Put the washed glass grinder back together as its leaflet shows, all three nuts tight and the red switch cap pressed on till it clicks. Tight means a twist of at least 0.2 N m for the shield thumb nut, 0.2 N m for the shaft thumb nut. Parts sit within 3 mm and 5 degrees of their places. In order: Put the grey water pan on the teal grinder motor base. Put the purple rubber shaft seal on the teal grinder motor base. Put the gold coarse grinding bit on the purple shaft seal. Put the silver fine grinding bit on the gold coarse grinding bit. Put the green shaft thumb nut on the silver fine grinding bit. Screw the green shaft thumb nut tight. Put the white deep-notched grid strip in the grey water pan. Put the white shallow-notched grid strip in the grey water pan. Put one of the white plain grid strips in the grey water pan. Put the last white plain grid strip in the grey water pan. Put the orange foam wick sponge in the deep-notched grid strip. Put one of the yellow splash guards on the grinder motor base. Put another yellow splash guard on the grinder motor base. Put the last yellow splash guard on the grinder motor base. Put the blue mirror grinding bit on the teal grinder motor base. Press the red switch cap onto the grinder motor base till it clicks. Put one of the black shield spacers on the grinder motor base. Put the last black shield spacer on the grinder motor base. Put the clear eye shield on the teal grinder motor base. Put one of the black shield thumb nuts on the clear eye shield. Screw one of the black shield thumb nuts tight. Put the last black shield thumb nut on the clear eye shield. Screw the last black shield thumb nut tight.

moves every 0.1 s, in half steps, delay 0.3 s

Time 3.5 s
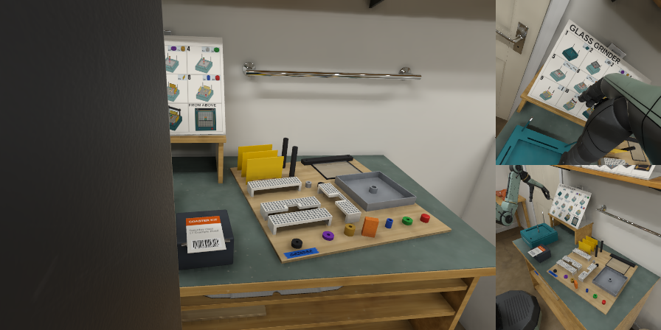C526 R416533429500600500504500600115t519487648i527625649m505626650r484626645e444544353

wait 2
Ri501500500m501500500r500488501
Ri502500500m502500500r500451492
Ri503500500m502500500r502430465
Rm502500500r503440438
Rr504472445
hold
Rr500500491
hold
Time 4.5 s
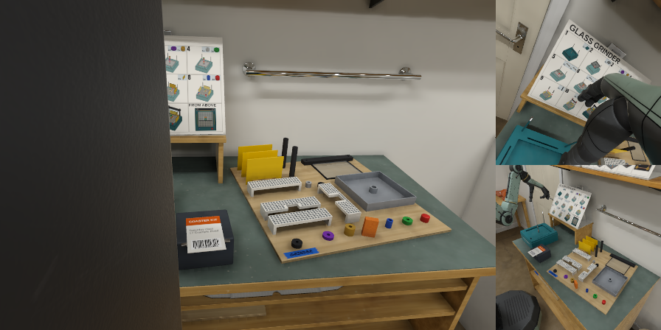C526 R416533429500600500505500600115t519487647i530625649m508626650r487550598e444544353

B500500499
B500500496
B500500491
B500500486
B500500481
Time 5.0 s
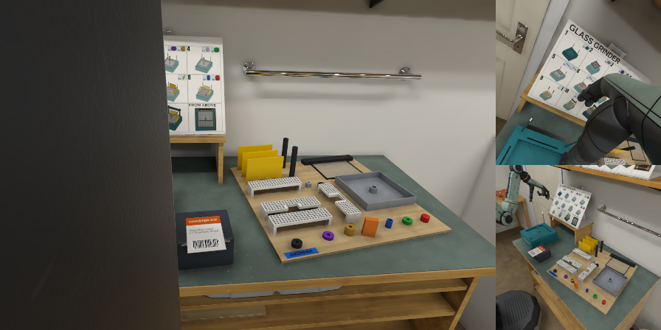C526 R416533429500600500505500600115t519487647i530625649m508626650r487548580e444544353

B500500477
R503500501 B500500473
B500500470
B500500466
B500500462
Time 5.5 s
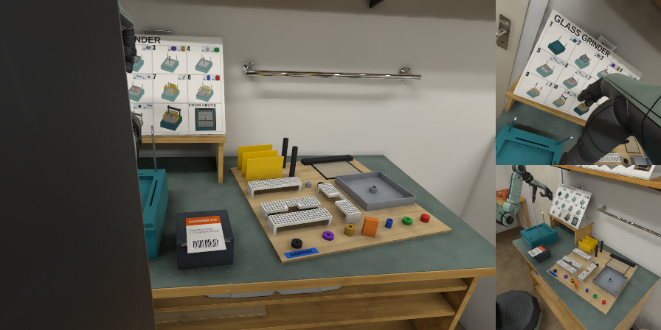C526 R427533433500600500513500599115t519487647i530625649m508626650r487548580e450544355

B500500458
B500500454
B500500451
B500500448
B500500446
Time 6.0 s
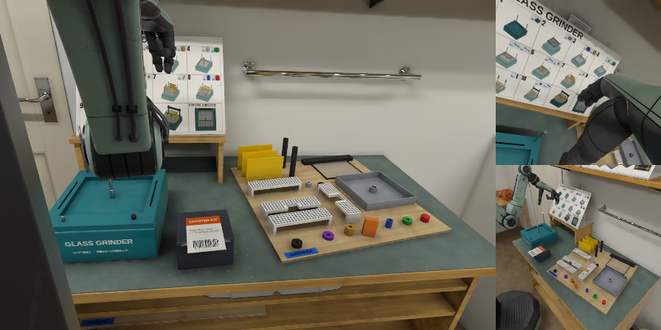C526 R450533437500600500528500596115t519487647i530625649m508626650r487548580e460544357

B500500443
B500500440
R502500499 B500500438
B500500436
B500500434
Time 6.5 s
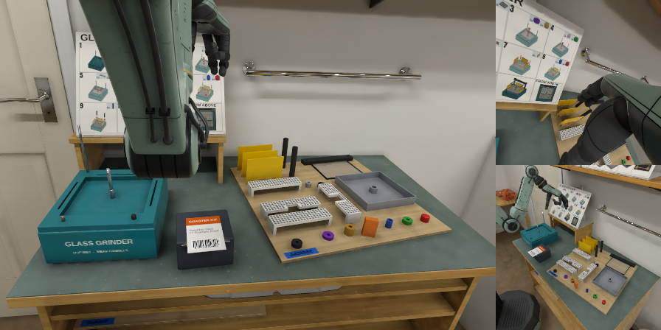C526 R482533438500600500548500588115t519487647i530625649m508626650r487548580e475544357

B500500433
B500500432
B500500431
B500500431
B500500430
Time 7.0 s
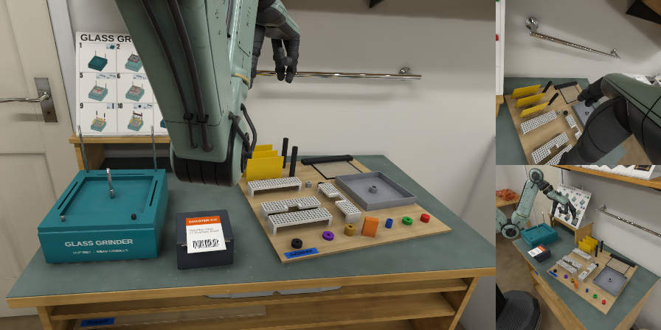C526 R520533429500600500569500573115t519487647i530625649m508626650r487548580e492544353

B500500430
B500500431
B500500431
B500500432
B500500433
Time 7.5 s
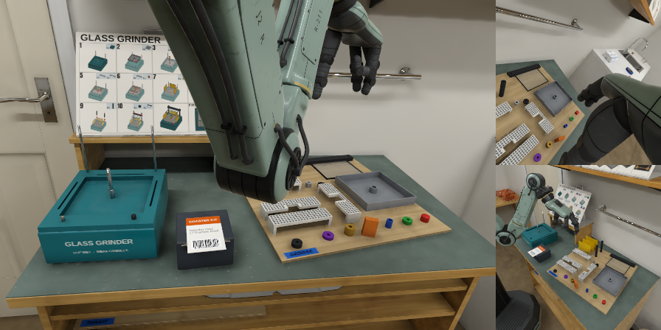C526 R555533410500600500586500552115t519487647i530625649m508626650r487548580e508544344

B500500435
B500500437
B500500439
B500500440
B500500443
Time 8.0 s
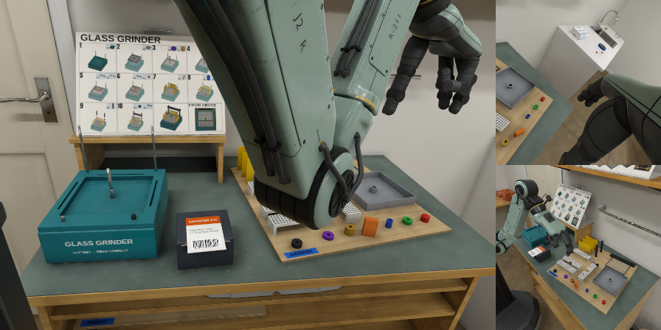C526 R583533384500600500596500528115t519487647i530625649m508626650r487548580e521544332

B500500446
B500500449
B500500452
B500500455
B500500458
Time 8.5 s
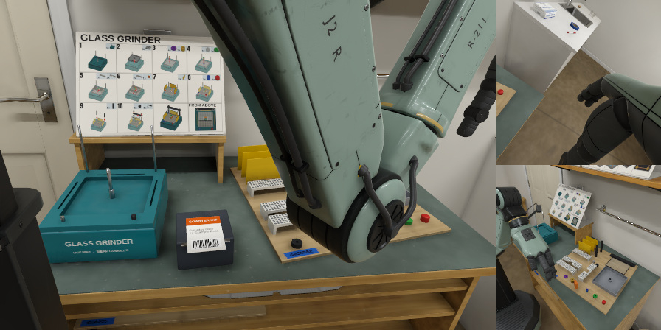C526 R601533357500600500600500507115t519487647i530625649m508626650r487548580e529544320

B500500462
B500500467
R499500503 B500500470
B500500474
B500500479
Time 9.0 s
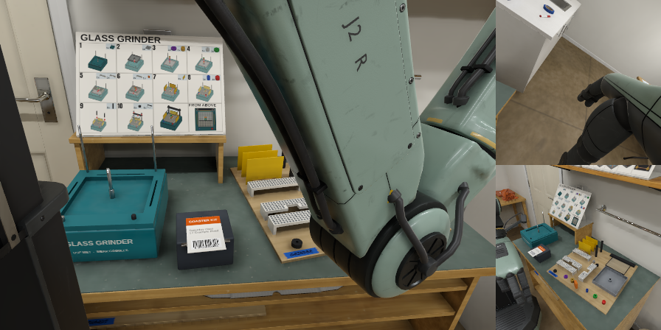C526 R609533337500600500600500492115t519487647i530625649m508626650r487548580e532544311

B500500483
B500500487
B500500492
B500500496
B503500502
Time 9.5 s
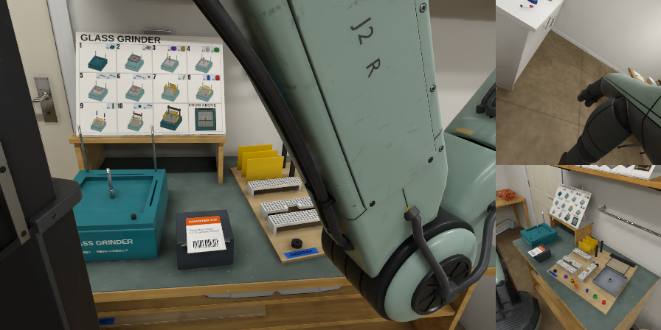C526 R613533325500600500599500484115t519487647i530625649m508626650r487548580e534544306

B509500509
R501500502 B518500518
B527501526
B534501533
B541501538
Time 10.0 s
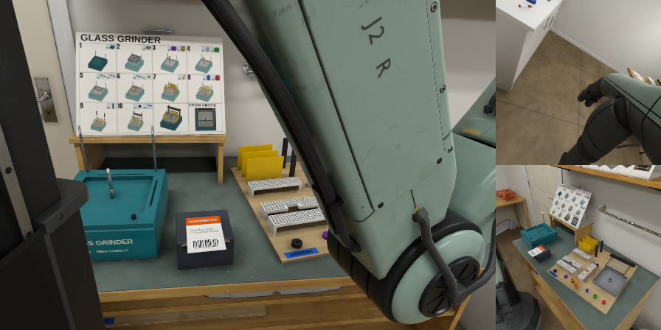C526 R615533326501600500599499485115t519487647i530625649m508626650r487548580e538544306

B547502545
R501500502 B552502551
B555503552
R502502503 B558503555
B560503556
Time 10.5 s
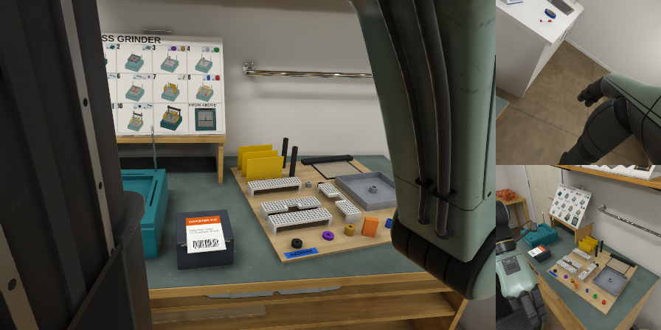C526 R632533347501600500600499501115t519487647i530625649m508626650r487548580e558544314

B560503556
B559503556
B557503554
B554503551
B549502546
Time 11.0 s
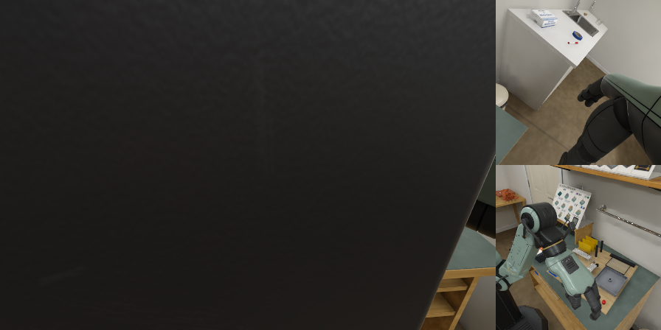C526 R648533380500600500597500523115t519487647i530625649m508626650r487548580e583544331

B543502539
B536502534
B529501527
R498498497 B521501518
B513501512
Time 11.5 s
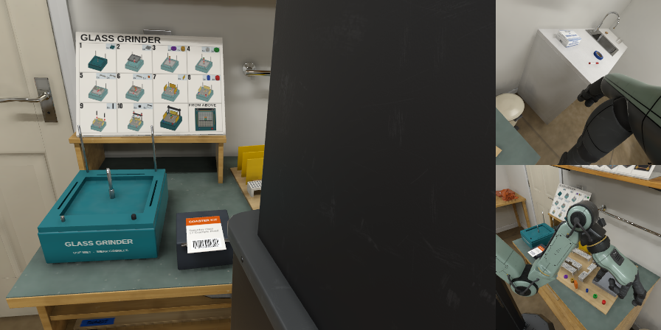C526 R656534405500600500592500538115t519487647i530625649m508626650r487548580e598544345

B505501506
B500501506
B499501514
R499498498 B500501525
R499500503 B500501534
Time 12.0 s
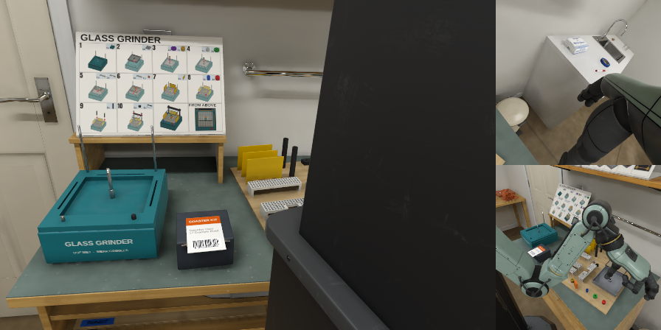C526 R657533414500600500590500543115t519487647i530625649m508626650r487548580e604544352

B500501541
B500501548
B500501553
B500501558
R498500501 B500501561
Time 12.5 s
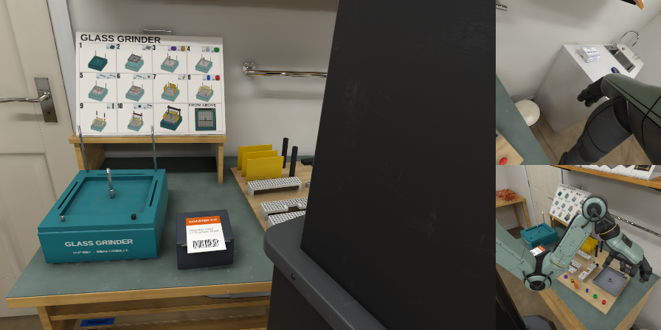C526 R641533426500600500583500555115t519487647i530625649m508626650r487548580e596544358

B499501563
B499501564
B500501564
B500501561
B499501557
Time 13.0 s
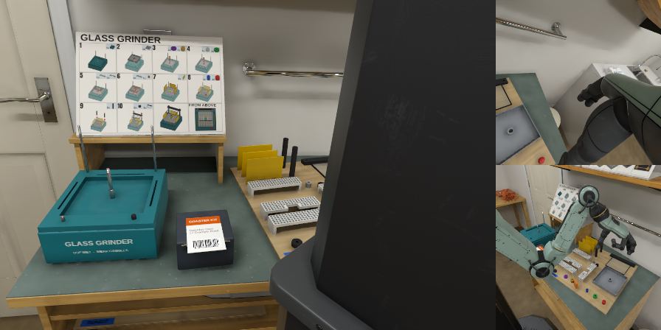C526 R613533441500600500570500571115t519487647i530625649m508626650r487548580e585544364

B499501552
R502500499 B500501547
B500501539
B499501531
B499501523
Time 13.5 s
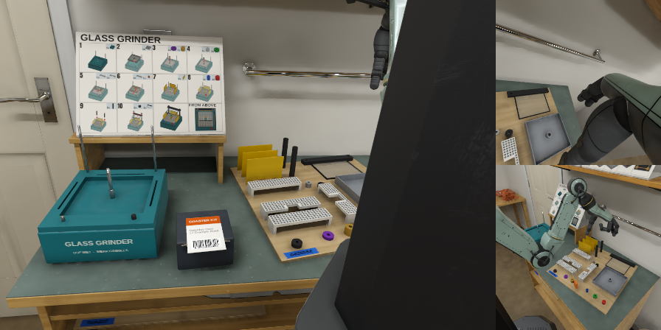C526 R580533449500600500552500585115t519487647i530625649m508626650r487548580e570544369

B499501515
R503500498
R504500499
hold
hold
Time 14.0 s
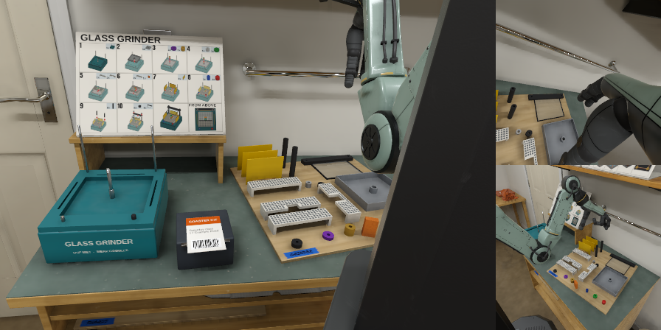C526 R567533450500600500544500590115t519487647i530625649m508626650r487548580e563544369

hold
R500498500i500499500 B500500500
R507496503500498500500t500504501i500494501m500496500
R516498506500496500500t500507501i500491501m500493500
R527522508500494500500t500510501i500489500m500490500
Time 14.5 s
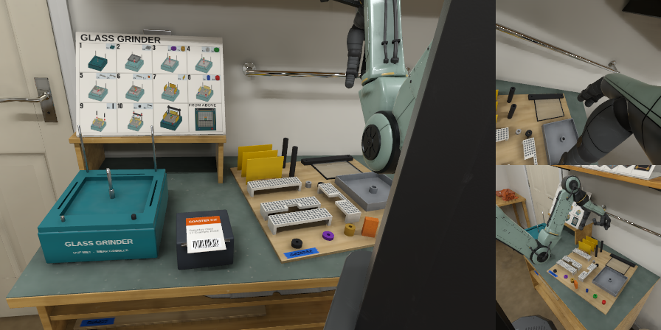C526 R567533450500600500544500590115t519487647i530625649m508626650r487548580e563544369

R537554512500494500500t500510500i500489500m500489500
R543578515500494500500t500510500i500490500m500489500
R547592517500492500500t500510500i500490500m500489500
R550600517502492499500t500511500i500489500m500489500
R550604517503492501500t500511500i500489500m500489500
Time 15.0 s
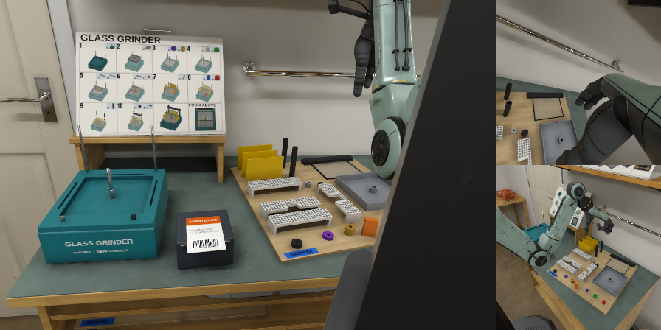C526 R575543453500600500539500592090t520501649i530608650m508612650r487548580e568547364

R550604517503492501500t500511500i500489500m500489500
R550604517502492499500t500510500i500489500m500489500
R550604517502492499500t500510500i500494500m500489500
R550604517503492501500t500509500i500495500m500495500
R550602517503492501500t500508500i500496500m500495500
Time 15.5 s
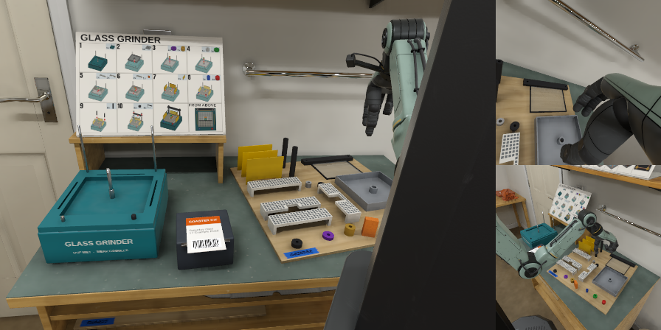C526 R589572459500600499531501595056t520517649i530591650m508594650r487548580e573552353

R546598515502492499500t500503500m500496500
R537588512503494498500t500499500i500499500m500499500
R524576508503496498500t500504499i500497499m500497499r500500498
R515560504t500501500i501500500m500499500r500500499
R507542503502498499500t500502500i500499500
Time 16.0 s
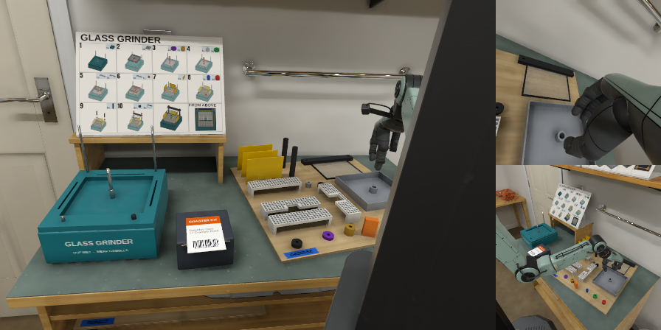C526 R601599463500600499524501597040t520526649i530585650m508585650r487548580e576552351

R501522502i500501500r500500501
hold
hold
hold
R498518501
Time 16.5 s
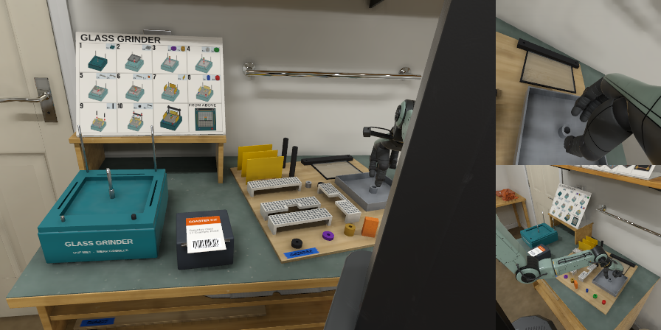C526 R603609464500600500523500597038t520528649i530584650m508585650r487548580e577552351

R498536501503502501500
R498540501
R500534500500500500500t500502500m500498500
R500520500t500505500i500496500m500495500
hold
Rt500504500m500495500
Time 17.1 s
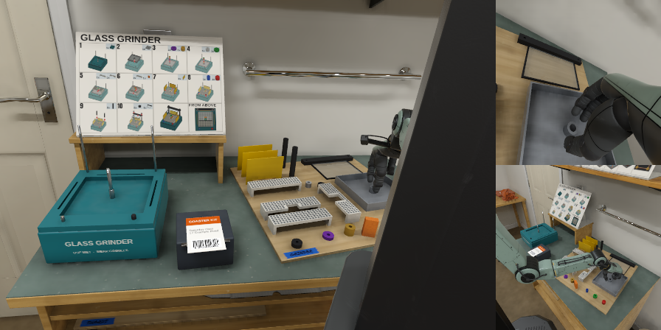C526 R603615464500600501524499597038t520528649i530584650m508585650r487548580e577552351

Rt500504500i500496500m500495500
Rt500504500m500495500
Rt500504500i500496500m500495500
Rt499504500i500496500m500495500
Rt499504500i500496500m500495500
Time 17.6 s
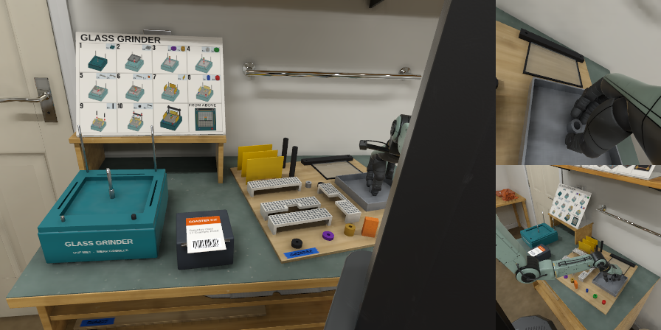C526 R603618464500600500523500597025t520534649i530579650m508577650r487548580e577552351

Rt500499500i500496500m500495500
Ri500496501m500500499
Rt500503499i500501500m500498499
Rt500511497i500498499m500496498r500500498
R500496500t501517496i499496498m500493498r500500496
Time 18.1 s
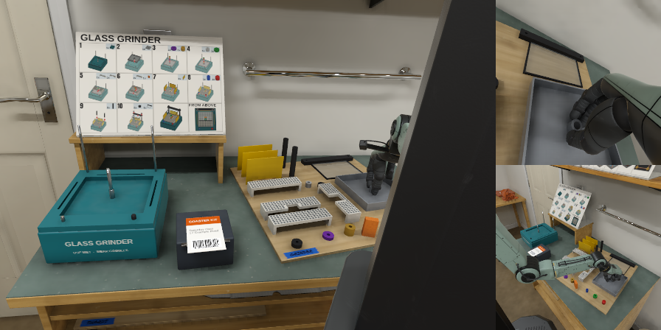C526 R603618464500600500523500597017t520536649i531574650m508571651r487548580e577552351

R500482500t501510498i499497499m500495499
R499462498500498500500t500510498i499496499m500494498r500500496
R492440496500494500500t500511497i499494498m500493497r500500497
R484424491500492500500t500514496i499493498m500492496r500500497
R465416480500488500500t500516495i499492497m499491496r500500497
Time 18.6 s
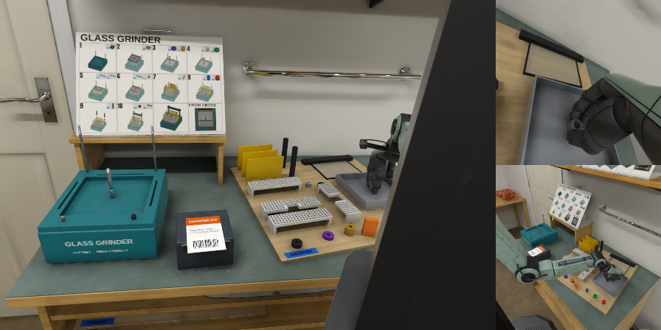C526 R603615464500600500523500597014t520539649i530574650m508571651r487548576e577552351

R444416465500484500500t500517494r500501497
R424430454498480501500t500518494i499492497m499491496r500501497
R411448446498478501500r500501497
R404466441498478501500m500490495r500501497
R400478439498478501500
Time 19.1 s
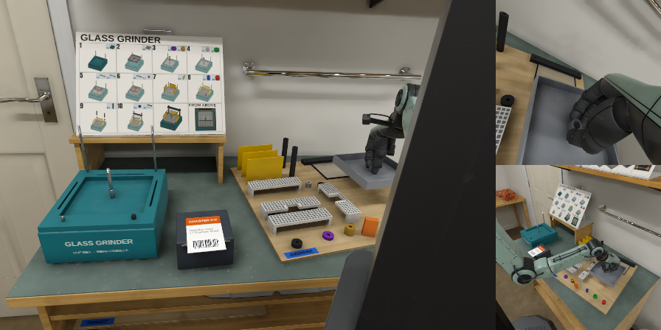C526 R593594458500600502512498599013t520540648i531573649m508571650r487549571e573554344

R395484440497476502500
R395486443497476502500r499502499
R394488445499476503500
R393488446499476503500
R390488450498476501500
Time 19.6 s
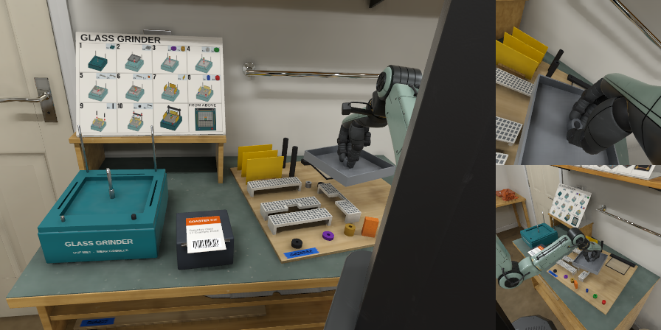C526 R566586442501600501491499600012t520540648i531573649m508571650r487550568e568557329

R391488455498476501500
R389488459499476503500
R387488460498474504500
R386486462498474504500
R384486466499474503500
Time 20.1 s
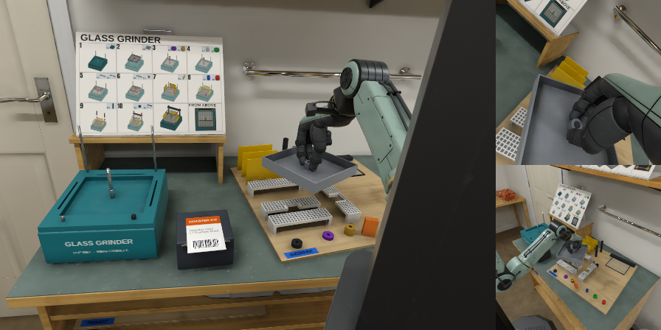C526 R537583428501600501469499595012t520540648i531573649m508571650r486552567e567557322

R385488471498474501500
R382486475498474501500
R380486479499474503500
R381486480499474503500
R381486483499474503500
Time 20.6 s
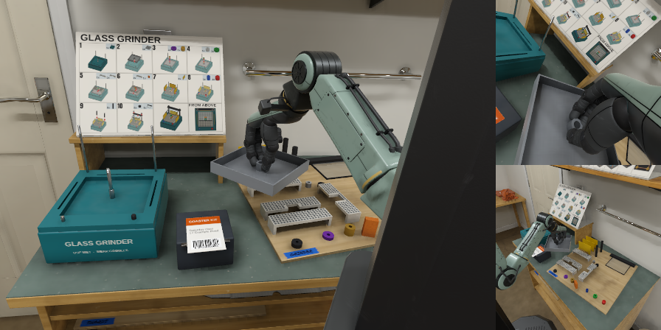C526 R505579419500600501447500585012t520540648i531573649m508571650r486552567e563557328

R381486487499474503500
R381486490499474503500
R380486493499474503500
R378486497499476503500
R380488500499476503500
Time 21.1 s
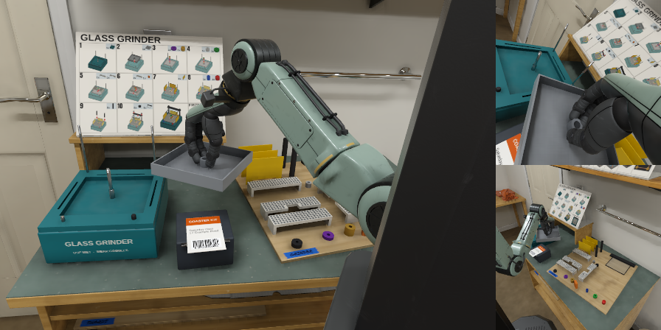C526 R472576414500600501428500569012t520540648i531573649m508571650r486552567e549554340

R380490500501476502500
R385494500501476502500
R398500498501478504500t499517495
R416510500501482504500
R445520500501488502500
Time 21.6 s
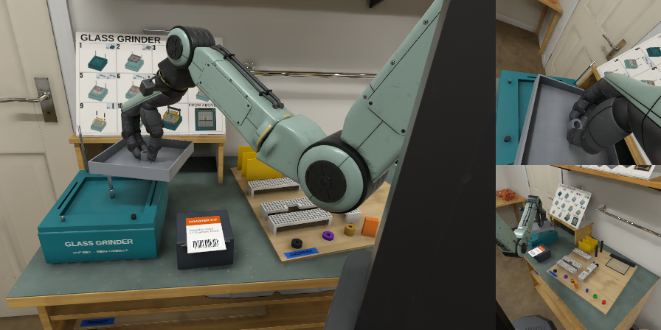C526 R443573413500600500415500552012t520540648i531573649m508571650r486552567e532546349

R471524500501494502500
R487516499
R497504499
hold
hold
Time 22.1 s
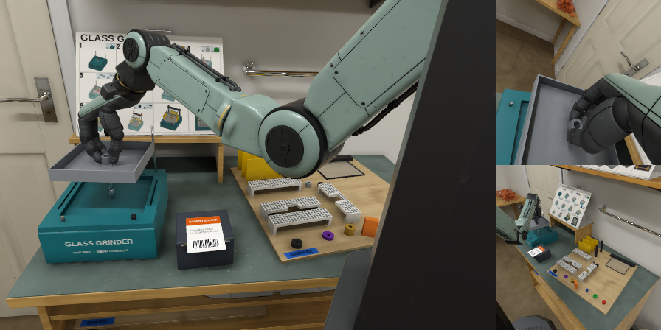C526 R423578413500600500408500539013t520540649i531573649m508571650r486552567e520538355

R500500500501496502500
R502500499501494502500
R502500499501494502500
R503498501501492502500
R503500501502492499500
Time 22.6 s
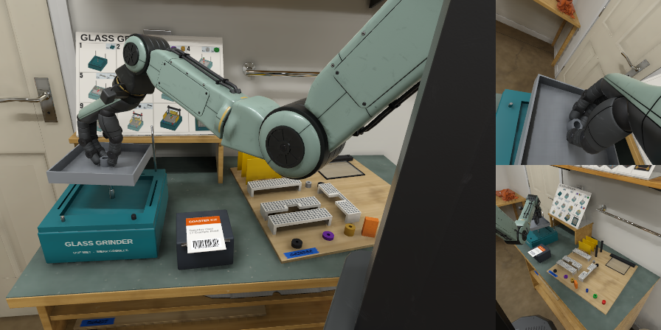C526 R423578413499600501407499537013t520540649i531573649m508571650r486552567e521539355

R502502499502492499500
R502510499
R502522499
R502530499
R500534500t498517494m500491496
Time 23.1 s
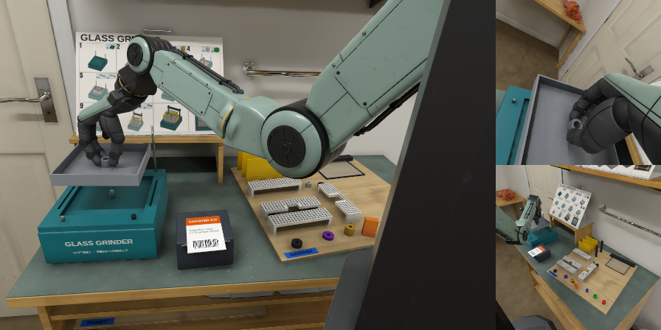C526 R423578413498600502405498531013t520540649i531573649m508571650r486552567e521539355

R500536500
R500536500
R502532499
R502526499
R502512499
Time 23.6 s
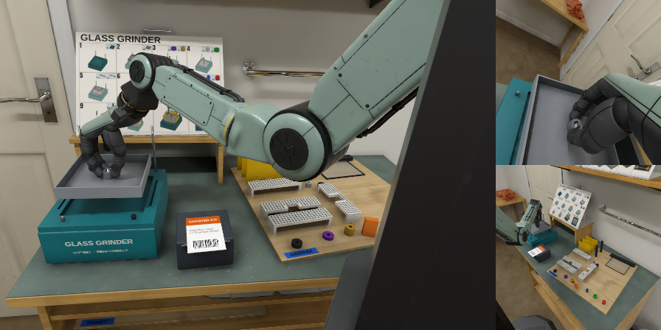C526 R423587413499600502405498531013t520540648i531573649m508571650r486552567e522540355

hold
R500498500
hold
hold
R500502500500502500500
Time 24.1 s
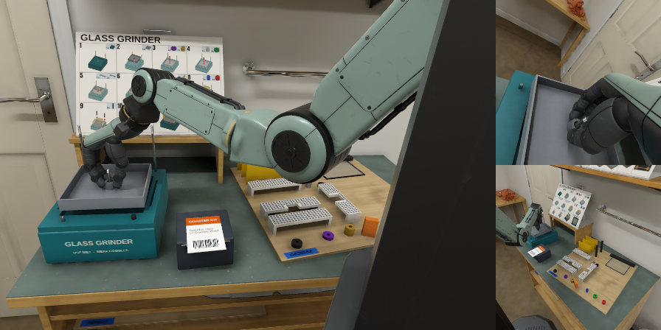C526 R423593413498600502405498531013t519540648i531573649m508571650r486552567e523540354

R501506502500504500500
R502508499500506500500
R502508499500506500500
R500506500
R500506500
R500508500
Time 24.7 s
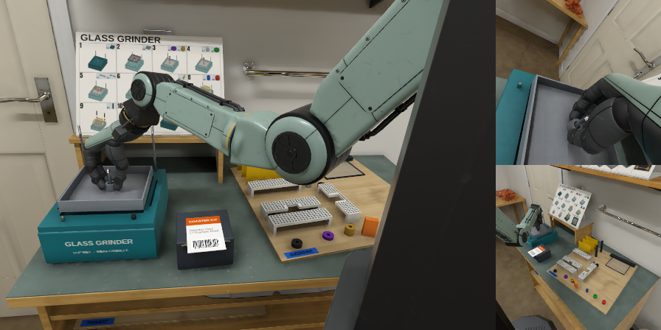C526 R424595413499600502406498535013t519540648i531573649m508571650r486552567e523540354

R500508500
R500506500t500517495m499490496
R500506500
R502508499
R502508499
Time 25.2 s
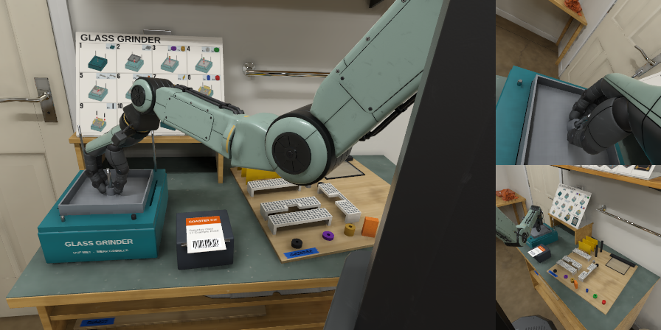C526 R423597413499600502406498535013t519540648i531573649m508571650r486552567e523540354

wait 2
R500500500t500513496i499495499m500492497
Rt500504499i500498500m500497499
Rt500499500i500501500m500501500
hold
Rt500499500m500501500
Ri500501500m500501500
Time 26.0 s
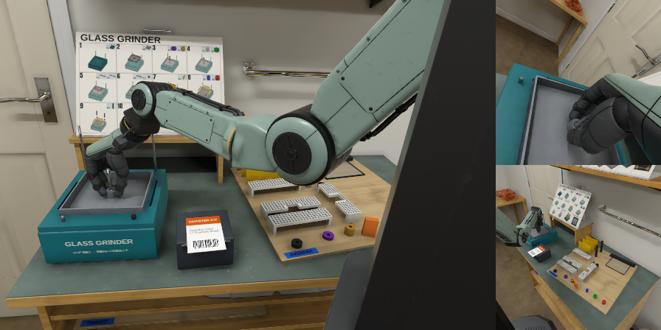C526 R423599413498600502406498535015t520538649i531574650m508572650r486552567e523540354

Rt500497500i500503500m500503500
Rt500493500i500508500m500509499r500498503
Ri500508500m500509499r500499506
Rt500496500i500504501m500505500r500499506
R500496500t500499500r501499507
R500482500i499498500m500499500r501499506
R500466500r500498505
R500448500r500499503
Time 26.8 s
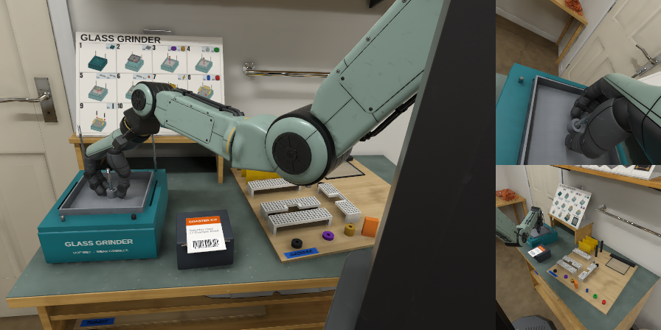C526 R424599413499600502406498535032t519531649i531582650m508582650r486551573e523540354

R500434500
R500434500
R500444500
R500468500
R500490500
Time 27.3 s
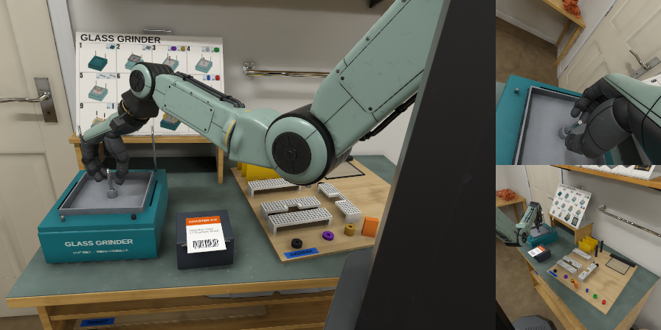C526 R423586413498600502406497535030t519531649i530581650m508581650r487549579e522540354

hold
hold
Rt500499500i500502501m500499500
Rt500490502i499513503m499491495
Rt500475502i496527502m499478474
Rt500465500i492535499m499475456
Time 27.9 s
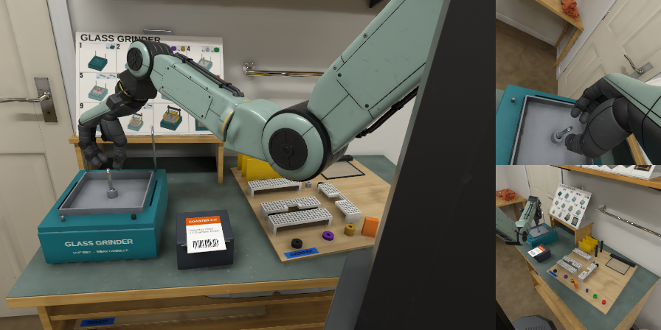C526 R423580413499600502406498535031t519531649i530581650m508581650r487549579e522539355

Rt501471498i494527497m499485453
Rt500479497i496517497m500494471
Ri496508497m501498485
Rm501499493
hold
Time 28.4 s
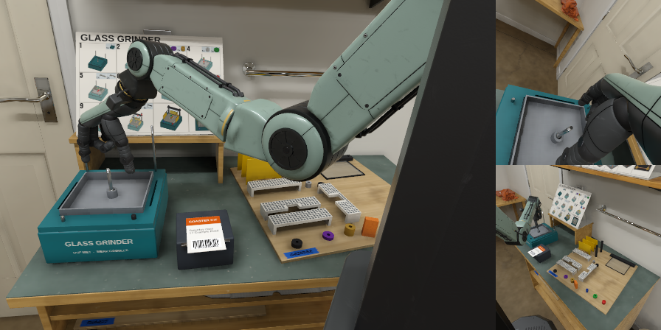C526 R423580413499600502406498535075t520493649i523621650m507554597r487549579e522539355

Rt500499500i499501500
R503496501500502500500t500506501i499491502
R510486501500510500500t500510501i499487502
R523478499500520500500t500513501i500486501
R550482496500528500500i500489500
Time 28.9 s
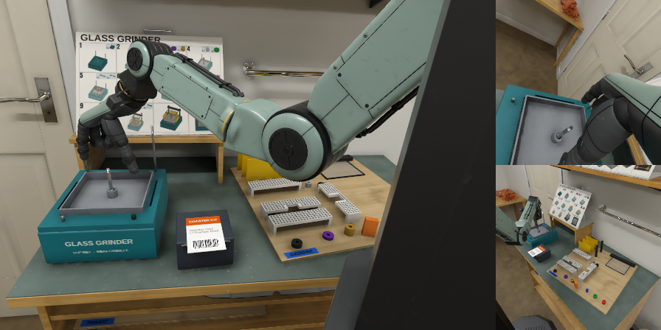C526 R424580413499600502406498535083t519487648i520625648m508553590r487549579e522539355

R575492494500536500500t500507500i500490500
R597506494500542500500i500489495
R611516494500546500500t500502498i501489489
R617520495500546500500t500505499i502490484
R619522495499546498500t500507500i502492486
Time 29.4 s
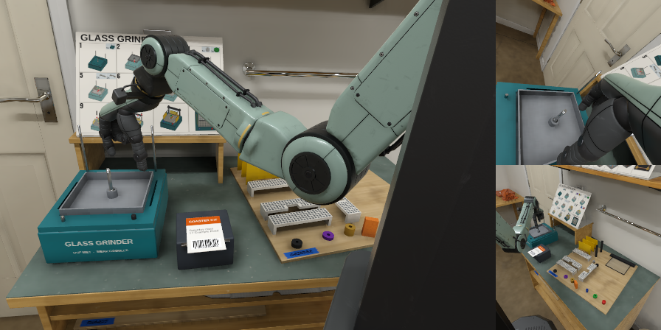C526 R440577412498600502421497561055t519503649i519601649m508553590r487549579e533547346

R618524494499548498500t500508496i502492491
R618524494499550498500t501510489i501497497
R618524494498550497500t502512482i500497499
R619524495498552497500t502511484i500498500
R618522496501552497500t501508492i500499500
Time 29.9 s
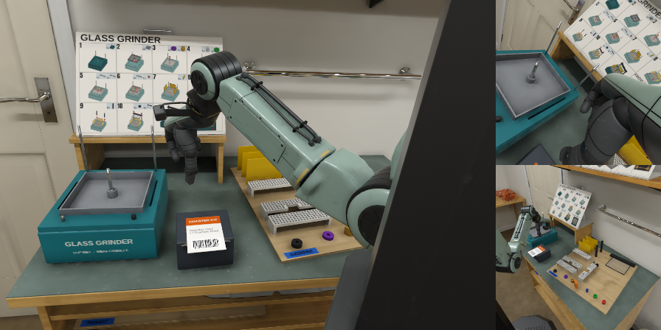C526 R472582411497600503456497590037t520514645i522587631m508553590r487549579e553556332

R619522495501552497500t499500503i501496499m500499499
R618524494499552498500t500498500i500499500m500499500
R618524494498554497500t501501498
R618522494498554497500t501503496i500502500
R619524495499552498500i500501500
